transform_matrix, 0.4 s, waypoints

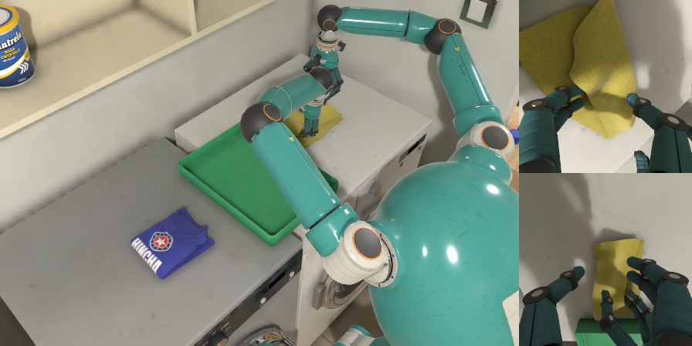R 611 -210 94, 4 0 -100, -99 -10 -4, 60, tips 0 -39 145, 12 38 146, -12 39 147. L 575 -111 40, 38 -21 -90, 78 -45 43, 60, tips 0 39 145, 12 -38 146, -12 -38 147. Base. Camera -213 726 1003, 53 -44 -72, -65 -76 -1
right matrix: 0.096 -0.995 0.038 0.611 -0.995 -0.096 0.005 -0.210 -0.001 -0.038 -0.999 0.094; gripper: 0.060; thumb: 0.000 -0.039 0.145; index: 0.012 0.038 0.146; middle: -0.012 0.039 0.147
left matrix: 0.493 0.785 0.376 0.575 0.870 -0.446 -0.208 -0.111 0.005 0.430 -0.903 0.040; gripper: 0.060; thumb: 0.000 0.039 0.145; index: 0.012 -0.038 0.146; middle: -0.012 -0.038 0.147
base: 0.000 0.000 0.000

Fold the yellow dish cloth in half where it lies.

right matrix: 0.096 -0.995 0.038 0.611 -0.995 -0.096 0.005 -0.210 -0.002 -0.038 -0.999 0.094; gripper: 0.061
left matrix: 0.516 0.776 0.364 0.586 0.857 -0.475 -0.202 -0.055 0.016 0.416 -0.909 0.079; thumb: 0.000 0.038 0.146; middle: -0.012 -0.037 0.147
